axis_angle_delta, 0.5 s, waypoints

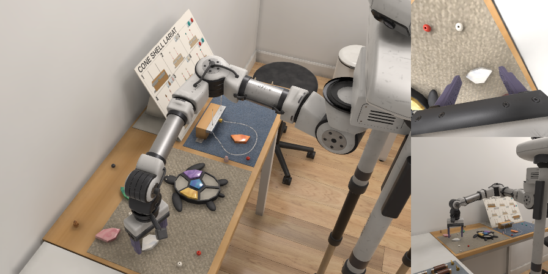R 665 274 43, -1 0 -100, 48 88 0, 78. Base. Camera 351 832 1040, 20 -69 -70, -96 -28 0

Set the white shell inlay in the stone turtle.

position: 0.0 -0.4 -2.6; rotation: 0.38 -0.54 -0.75 0.2
base: 0.0 0.0 0.0
